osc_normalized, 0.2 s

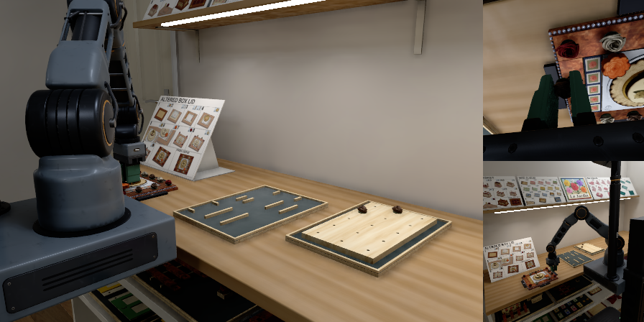R 338 366 868, 1 -1 -100, 1 100 -1, 17. Base. Camera -180 -663 1165, 66 71 -22, 73 -68 -1

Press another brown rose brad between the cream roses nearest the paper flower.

[-0.064, 0.295, -0.010, 0.000, 0.000, 0.000, 0.72, 0.000, 0.000, 0.000]
